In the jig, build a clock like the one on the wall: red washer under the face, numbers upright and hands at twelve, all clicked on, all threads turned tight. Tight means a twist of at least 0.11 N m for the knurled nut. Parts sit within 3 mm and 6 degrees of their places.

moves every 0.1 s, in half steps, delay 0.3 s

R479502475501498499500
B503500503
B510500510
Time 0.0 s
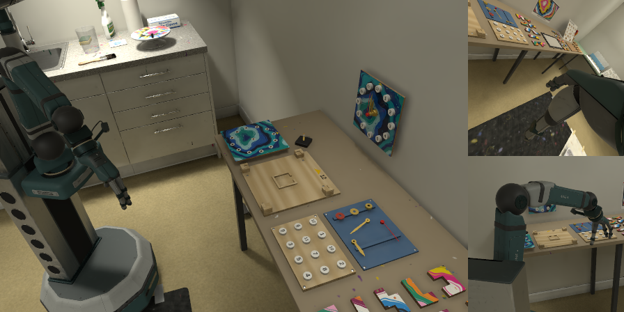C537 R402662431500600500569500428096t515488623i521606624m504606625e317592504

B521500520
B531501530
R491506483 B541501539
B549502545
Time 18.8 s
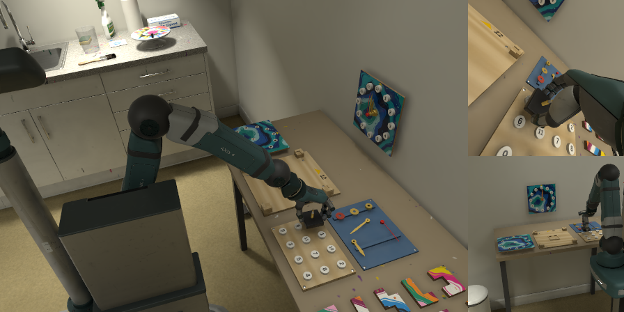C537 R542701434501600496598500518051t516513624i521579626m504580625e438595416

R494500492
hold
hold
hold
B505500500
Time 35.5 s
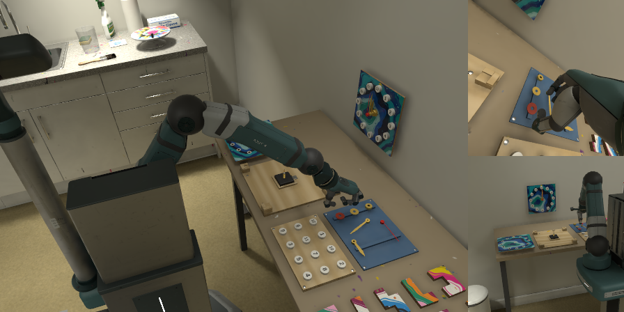C537 R566702444500600500600500504023t517520606i517573607m506543575e456605433

hold
hold
hold
hold
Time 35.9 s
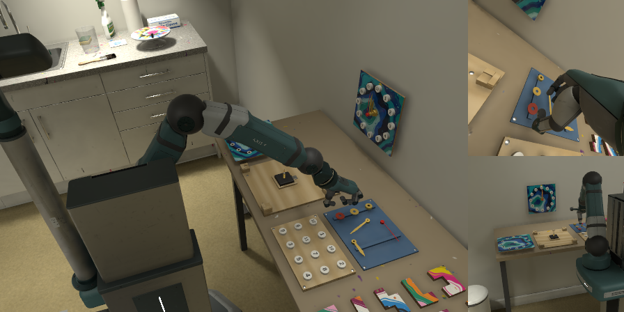C537 R566702444500600500600500504023t517520606i517573607m506543575e456605433

R495500490
R495500487
hold
hold
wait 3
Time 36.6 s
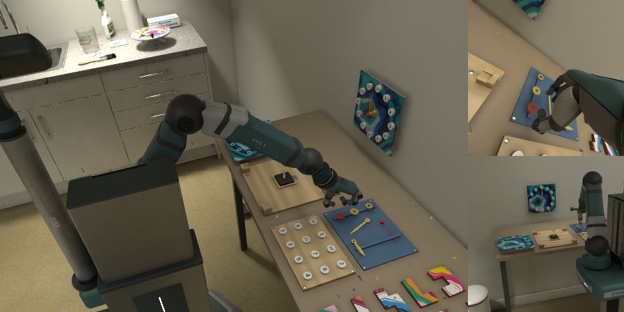C537 R566702443500600500600500504023t517520606i517573607m506543575e455604433

hold
R498530490
R500556492
R500562492
R498552490
R497530492
R497512492
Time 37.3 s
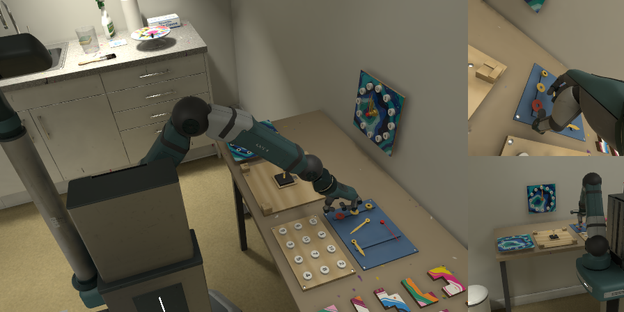C537 R566710443500600500600500504023t517520606i517573607m506543575e458606433

hold
hold
Rt500504500i500496501
hold
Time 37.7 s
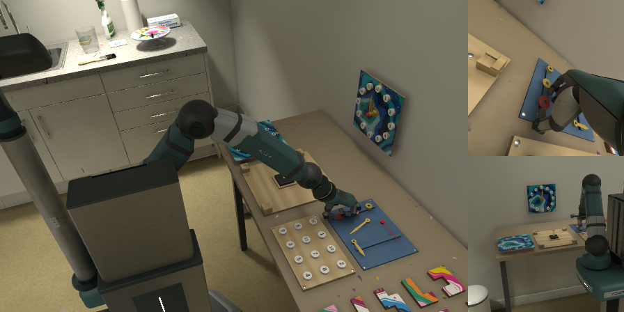C537 R566715443500600500600500504023t517520606i517573607m506543575e461609434

Rt500505500i500496501
Ri500495500
Ri500495500
Rt500502500i500495500
Rt500502500i500496500
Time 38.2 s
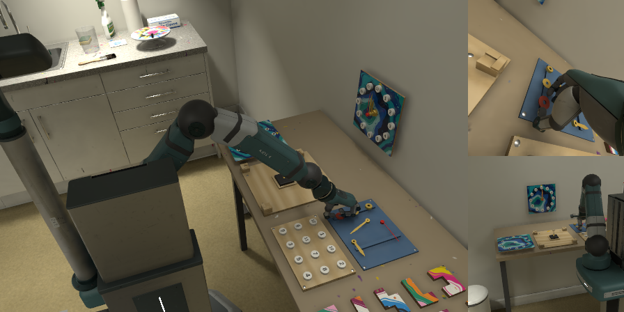C537 R566715443500600500600500504018t517524606i517570607m506543575e461609434

Rt501503500i501496500
Rt501503500i501496501
Rt500500499i500499500m500500499
Rt500502499i500498499m500500497
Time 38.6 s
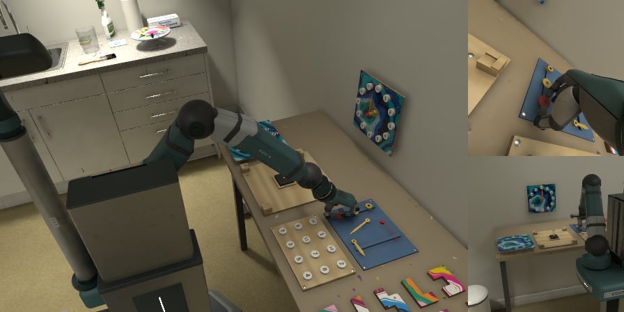C537 R566715443500600500600500504013t517526606i518565607m506543575e461609434

Rt500503498
Rt500504499i500497499m500500497
Rm500500497
Rm500500497
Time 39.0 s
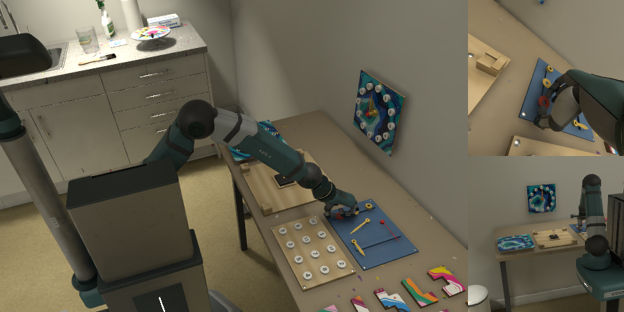C537 R566715443500600500600500504012t517527606i518564607m506543574e461609434

hold
Rm500500497
R500500492
R500486492t500502499m500500497
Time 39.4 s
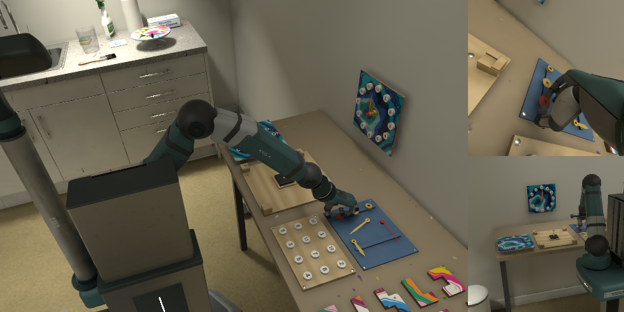C537 R566715443500600500600500504011t517528607i518564608m506544569e461609434

R497466492t500501499m500501499
R496440493i501497499
R490428499500498500500m500500501
R472442521500492500500m500500502
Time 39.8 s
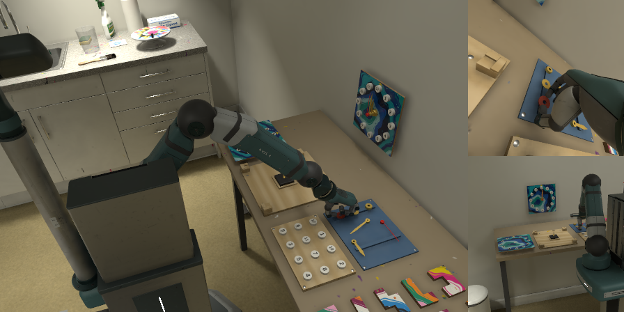C537 R567713443500600500600500504011t517528607i518564608m506544566e461608434

R453464544500488500500t500500499
R440484562500486500500m500500502
R433496574500482500500
R429502582500480500500i500498499
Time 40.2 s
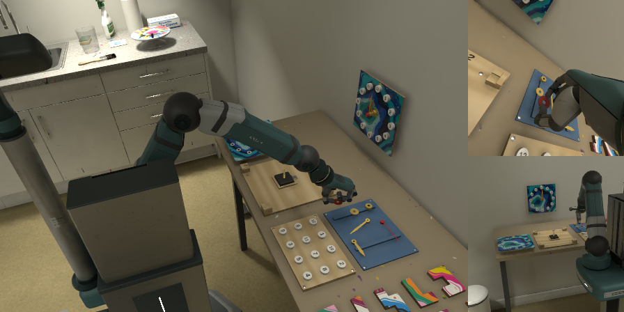C537 R563701448500600500600500507011t517528607i518564608m506544567e453603434

R428502583501480501500m500500501
R426502585501480501500
R427502587500478500500
R428502586500478500500
